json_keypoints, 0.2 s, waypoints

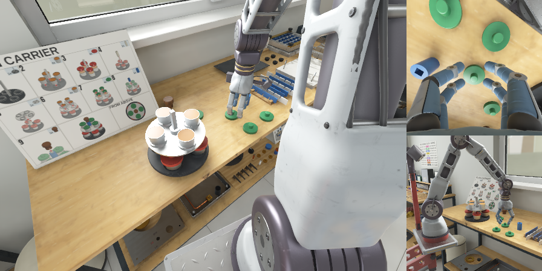R 726 -160 41, 0 0 -100, -70 72 0, 36, tips 19 -25 147, 18 27 147, -18 25 147, -18 -27 147. Base. Camera 304 159 462, 62 -26 -74, -39 -92 0
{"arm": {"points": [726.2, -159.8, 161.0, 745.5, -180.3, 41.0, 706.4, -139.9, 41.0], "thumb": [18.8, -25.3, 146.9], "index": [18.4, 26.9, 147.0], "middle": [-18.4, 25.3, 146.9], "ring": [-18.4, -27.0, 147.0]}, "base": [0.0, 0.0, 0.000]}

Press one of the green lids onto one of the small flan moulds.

{"arm": {"points": [726.6, -159.4, 151.1, 739.0, -172.9, 31.1, 713.5, -146.7, 31.1], "thumb": [18.8, -14.3, 146.9], "index": [18.4, 15.3, 146.9], "middle": [-18.4, 13.8, 146.9], "ring": [-18.4, -15.5, 146.9]}}
